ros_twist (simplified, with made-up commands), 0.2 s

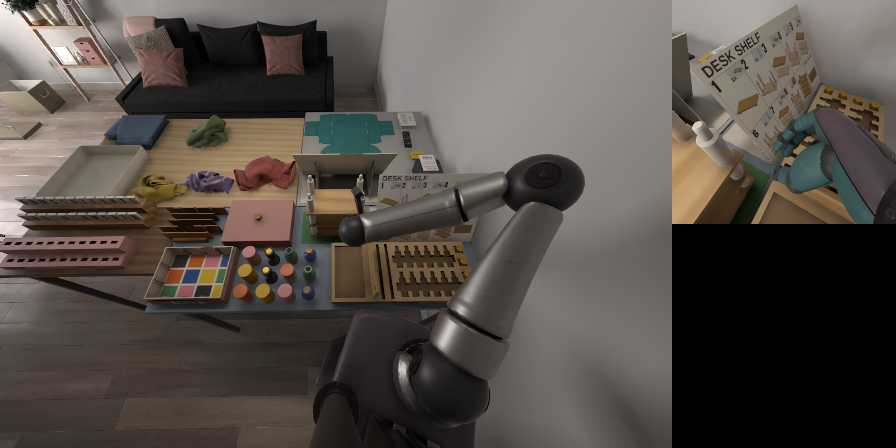R 440 225 215, 41 33 -85, 53 -84 -7, 14, tips 15 32 124, 24 61 125, 7 61 125, -10 40 66, -22 39 60. Camera 6 181 868, 49 20 -84, 38 -92 0

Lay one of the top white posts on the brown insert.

twist: {linear: {x: 0.037, y: 0.030, z: 0.041}, angular: {x: 0.38, y: -0.55, z: 0.17}}
gripper: {position: 0.014}
thumb: {thumb_x: 0.000, thumb_y: 0.000, thumb_z: 0.000}
index: {index_x: 0.000, index_y: 0.000, index_z: 0.000}
middle: {middle_x: 0.000, middle_y: 0.000, middle_z: 0.000}
ring: {ring_x: 0.000, ring_y: 0.000, ring_z: 0.000}
little: {little_x: 0.000, little_y: 0.000, little_z: 0.000}
